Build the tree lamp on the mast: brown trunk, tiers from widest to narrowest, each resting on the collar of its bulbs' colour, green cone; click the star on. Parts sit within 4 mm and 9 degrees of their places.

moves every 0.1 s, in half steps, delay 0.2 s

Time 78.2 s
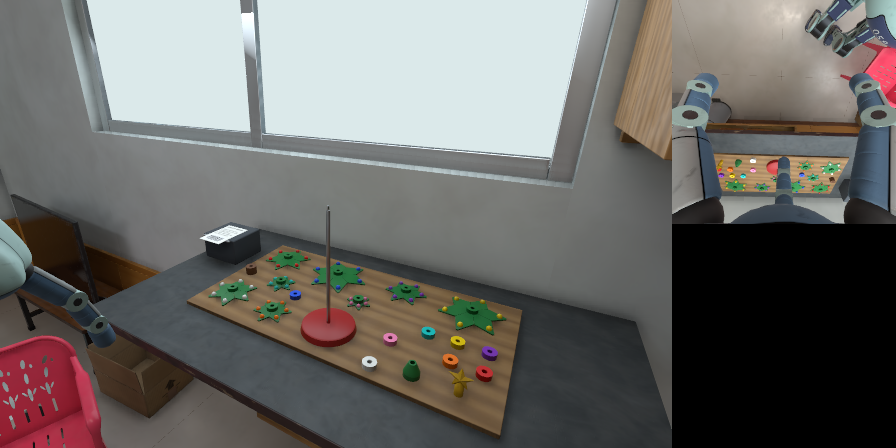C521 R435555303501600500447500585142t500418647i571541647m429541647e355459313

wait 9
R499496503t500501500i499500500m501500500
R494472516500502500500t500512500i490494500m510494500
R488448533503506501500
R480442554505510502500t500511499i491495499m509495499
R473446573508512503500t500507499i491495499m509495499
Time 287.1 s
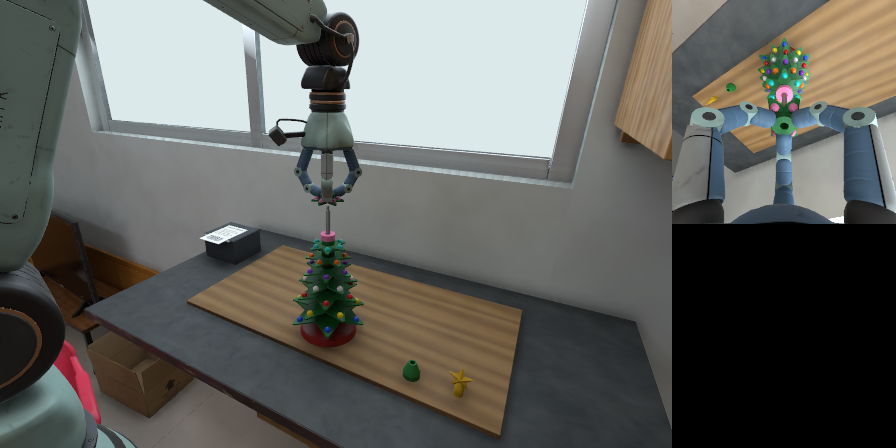C521 R496547404500600500501500600019t500482632i516508632m485508632e437463343

R500504500
R500506500
R500508500
R500510500
R500512500
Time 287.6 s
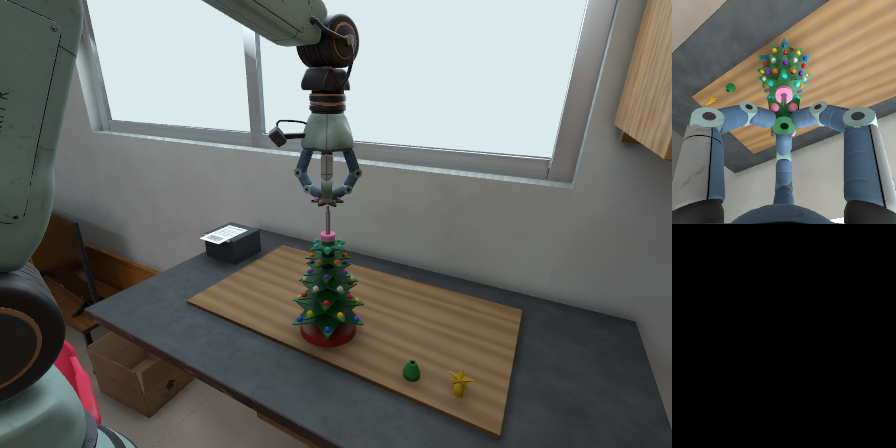C521 R496548404500600500501500600019t500482632i516508632m485508632e438464343

R500512500
R500510500
R500510500
R500512500
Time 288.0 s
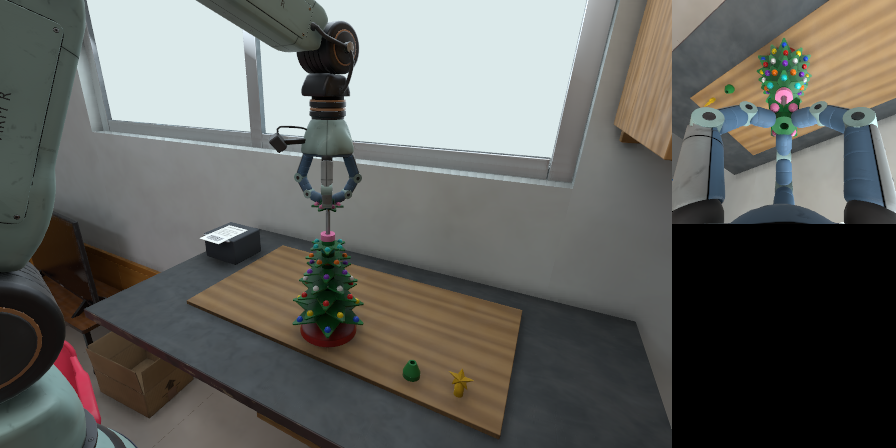C521 R496550404500600500501500600019t500482632i516508632m485508632e438464344

R500510500
R500506500
hold
hold
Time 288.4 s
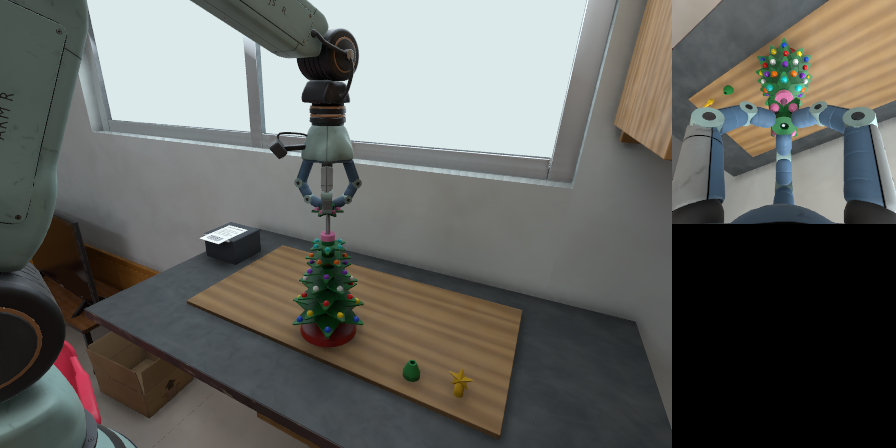C521 R496552404500600500501500600019t500482632i516508632m485508632e438464344

Ri491496494
R500504500
R500528500
R500550500
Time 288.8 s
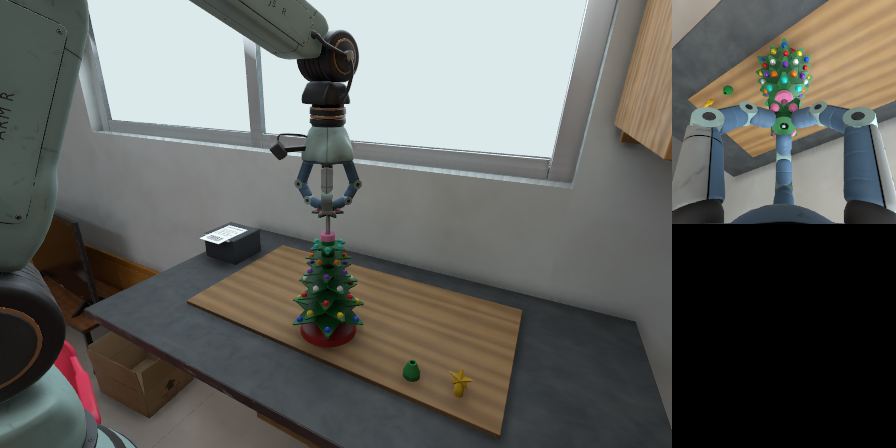C521 R496553404500600500501500600019t500482632i515508632m485508632e439464344

R500548500
R500534500
R499518498
hold
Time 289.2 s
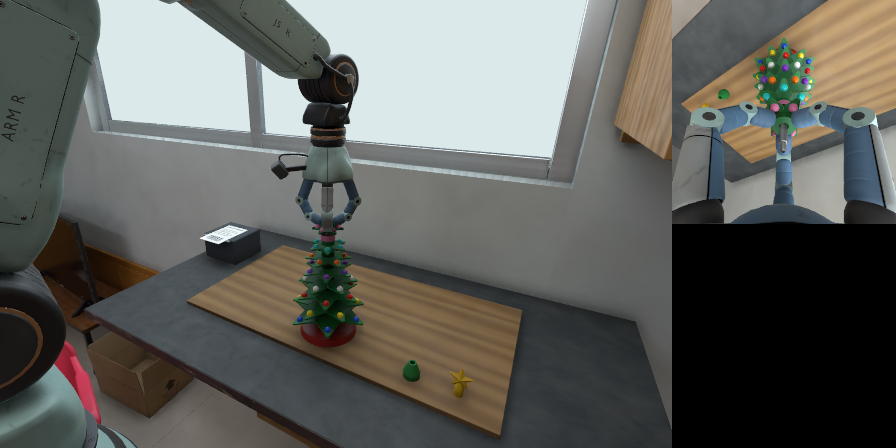C521 R496562404500600500501500600019t500482632i515508632m485508632e441465346

hold
Rt500504498i493496496m506496497
Rt500501499i498499499m502499499
Rt500499500i501500500m499501500
Rt500497500i503502500m497502500
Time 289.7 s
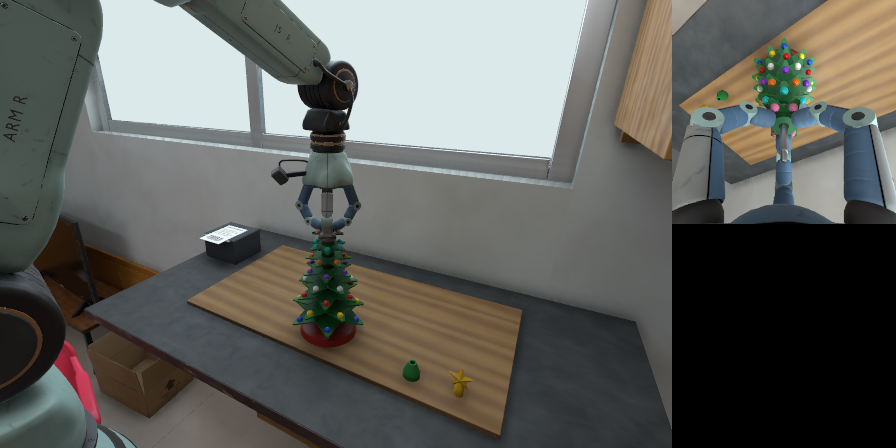C521 R496563404500600500501500600019t500482632i515508632m485508632e441465347

Rt500495500i504503500m496502500
Rt500492500i507504500m492505500
Rt500495500i505503500m494504500
hold
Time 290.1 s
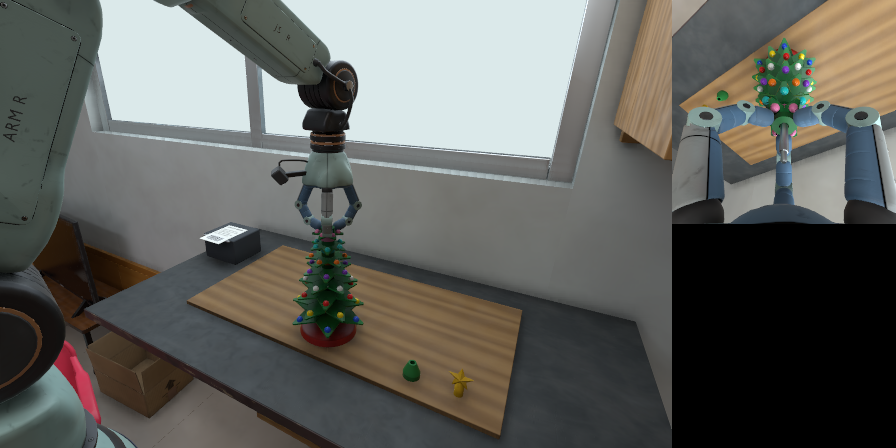C521 R496563404500600500501500600027t500477632i519511632m482510632e441465347

Rm499501500
Ri500501501
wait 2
R500492491t500499501i502501500m499501500
R500486480
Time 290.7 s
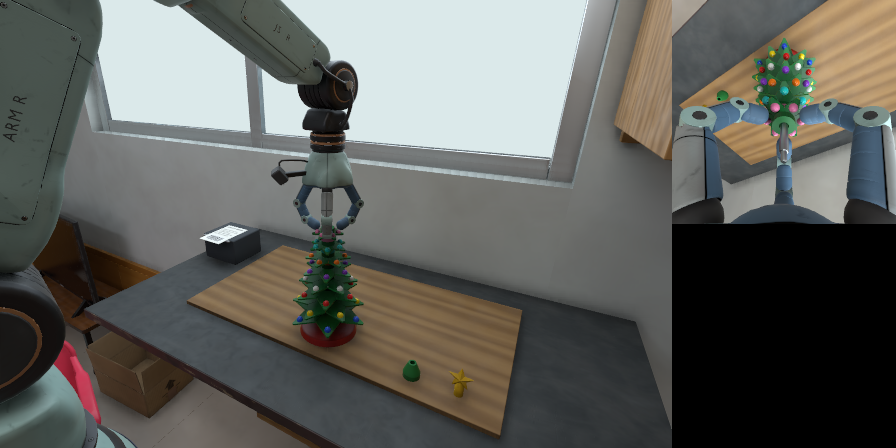C521 R496563404500600500501500600037t500473632i523514633m477513633e441465347

R502482469500502500500
R508484457500504500500t500499500
R518496442500510500500
R529514431500516500500
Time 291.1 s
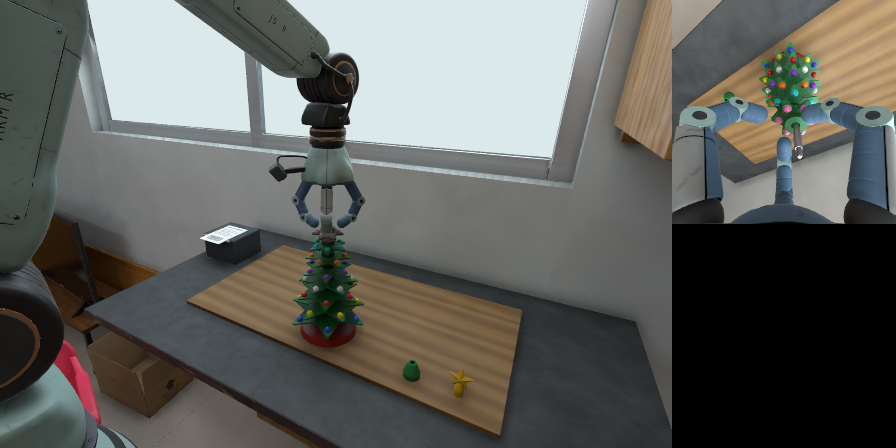C521 R496559398500600500503500600040t500473633i524514633m476514633e438463342

R541536430500520500500
R554556437500524500500
R559574450498526501500
R560582463497526499500
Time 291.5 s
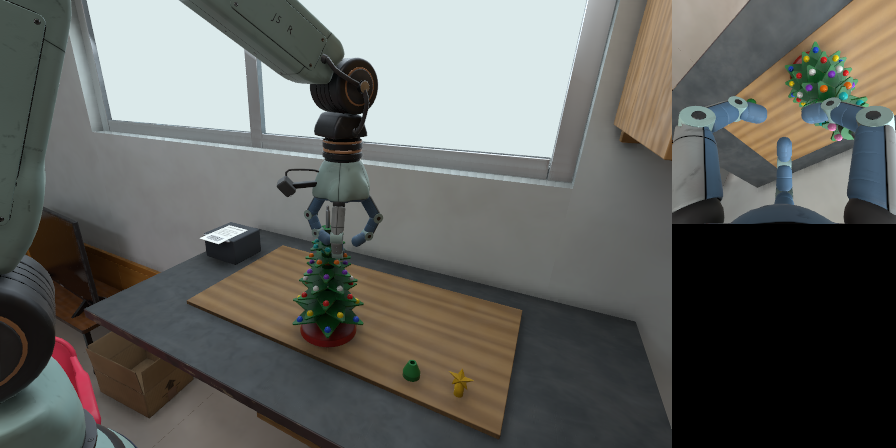C521 R505566383500600501517499599040t500472633i525514633m476514633e441464340

R559586474499524498500
R557588480499522498500
R557590486499522498500
R558588488499522498500
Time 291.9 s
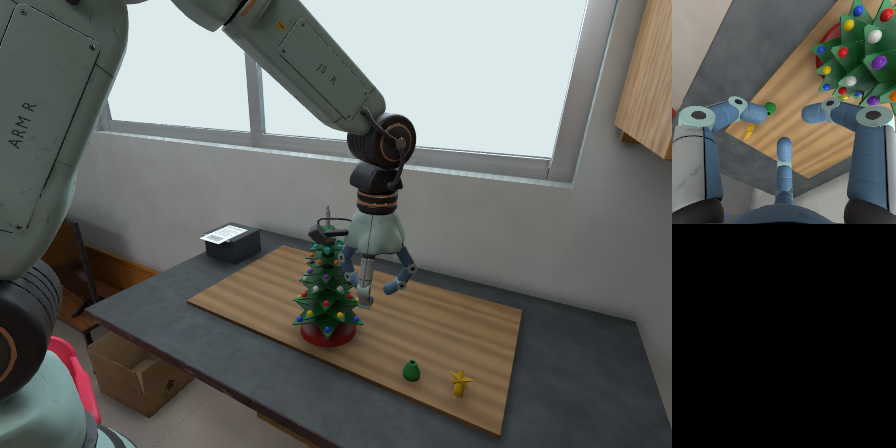C521 R516582377499600500533500595040t500472633i525514633m476514633e451468344

R552580490500518500500
R545570493500516500500
R535552496501512497500
R523534497501508497500
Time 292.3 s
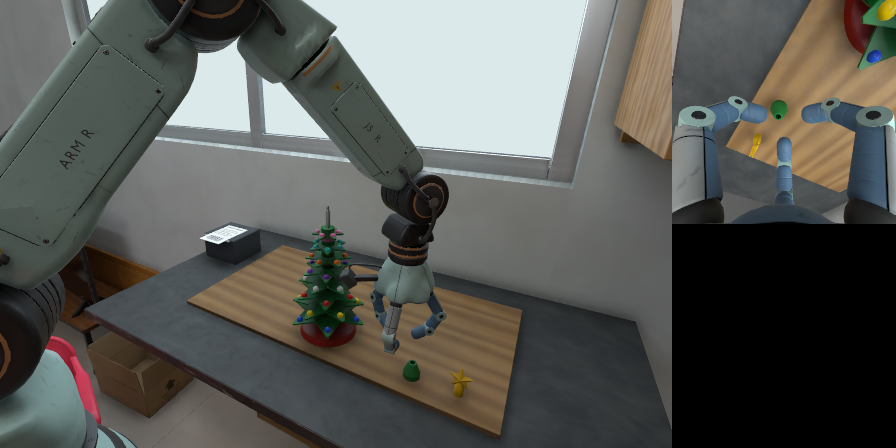C521 R529602375499600500548501588040t500472633i525514633m476514633e470481350

R513518499
hold
hold
hold
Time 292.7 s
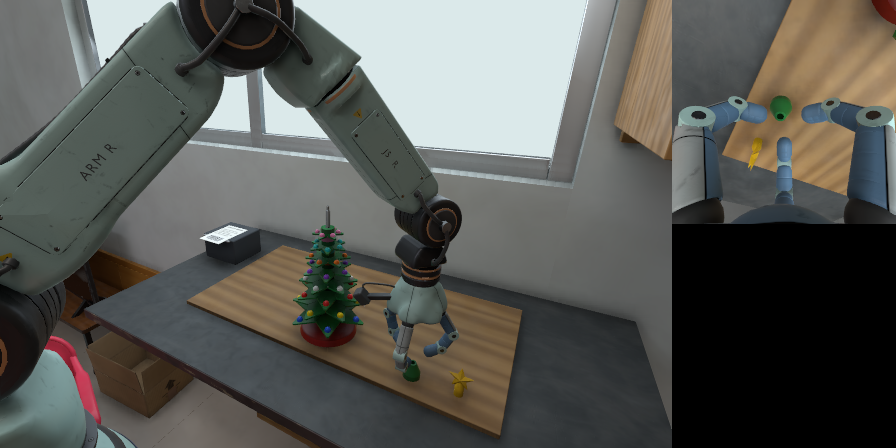C521 R533607374500600500551500586040t500472633i525514633m476514633e474485350

R501512497
R502528495
R502538495
R501538497
R500530500
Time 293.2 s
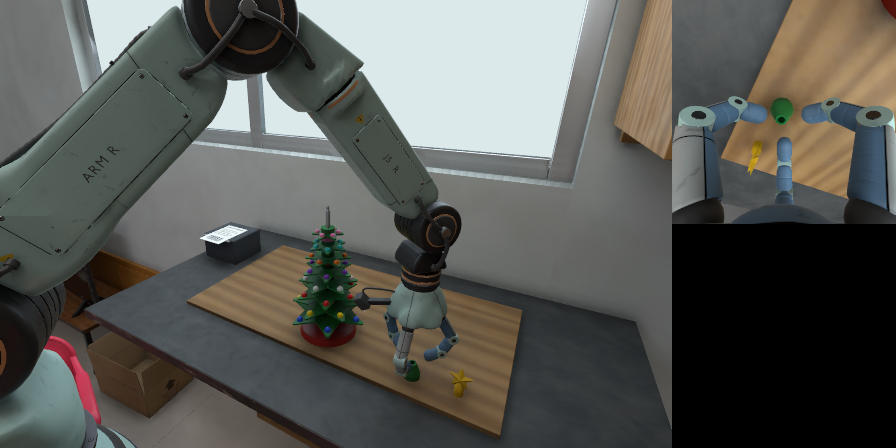C521 R533611373500600500551500586040t500472633i525514633m476514633e477487351

R500522500
R500512500
hold
hold
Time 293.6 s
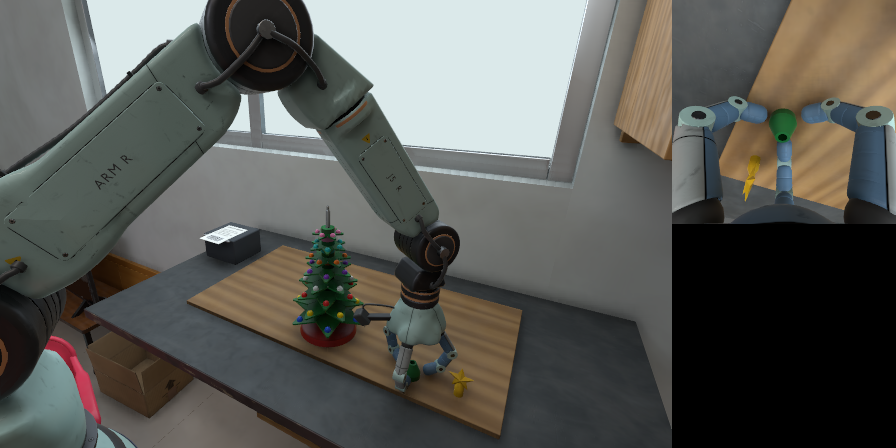C521 R533617373500600500551500586040t500472633i525514633m476514633e479490352

Rt500506500i496497500m504497500
hold
Ri496497500m504497500
Rt500503500i496498500m504497500
Rt500502500i496498500m504498500
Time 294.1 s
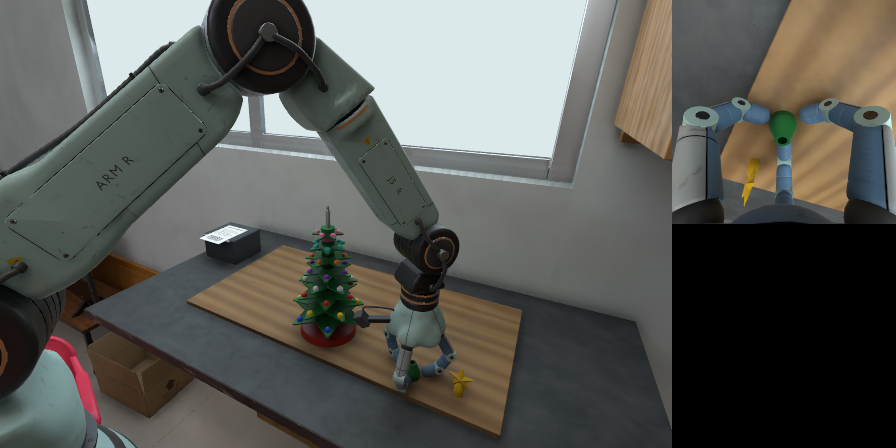C521 R533617373500600500551500586032t500477633i522512633m479512633e479490352

Rt500503500i496498500m504498500
Rt500498500i496498500m501500500
Rt500500499i498499499m502499499
Rt500503497i495497496m506497496
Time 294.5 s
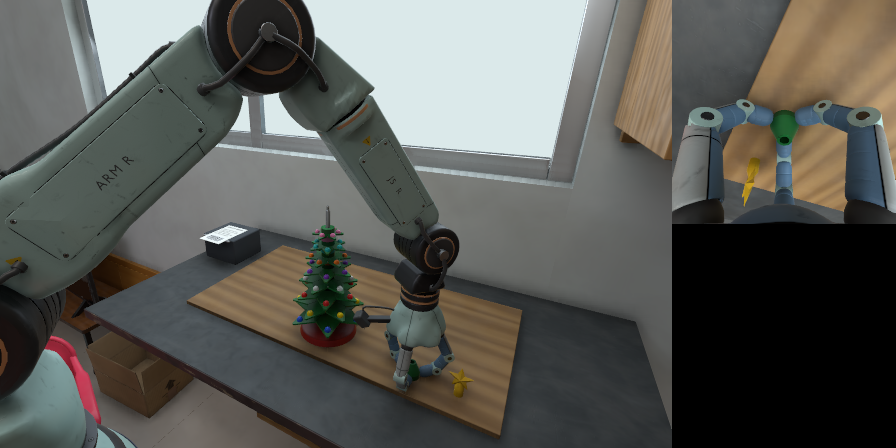C521 R533617373500600500551500586026t500479633i518510633m482510633e479490352

Rt500506496i492496494m509495494
Rt500506497
hold
hold
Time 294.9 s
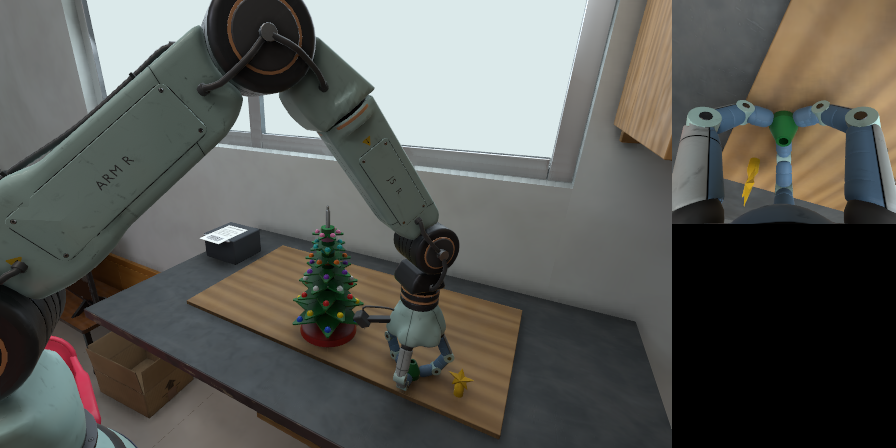C521 R533617373500600500551500586024t500479631i517509632m483510632e479490352

R500496500
R500490500
R500478500
R498466501
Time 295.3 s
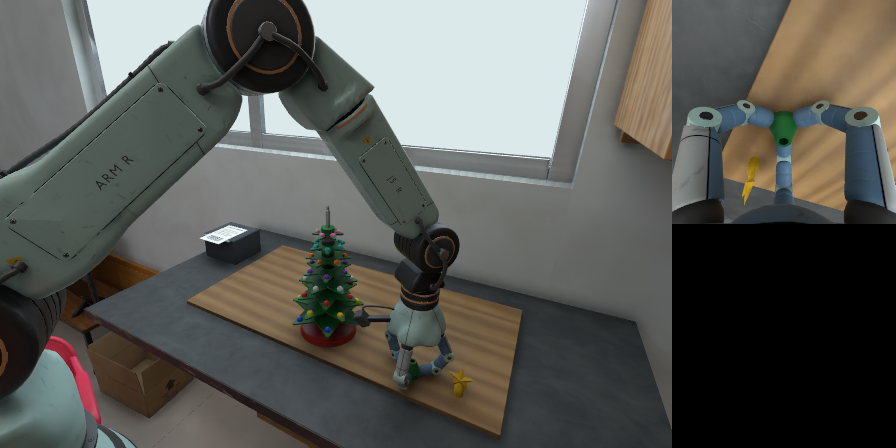C521 R533616373500600500551500586024t500480632i517509632m483510632e478489352

R493446505
R488428507
R480412513
R473402518500502500500
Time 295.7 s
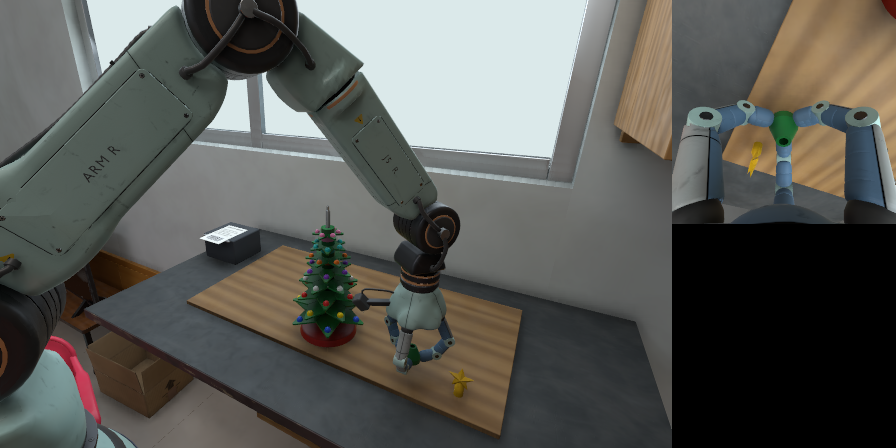C521 R532605374500600500551500586024t500480632i517509632m483510632e473483350

R466402521
R462404523
R460406528
R459408531500502500500
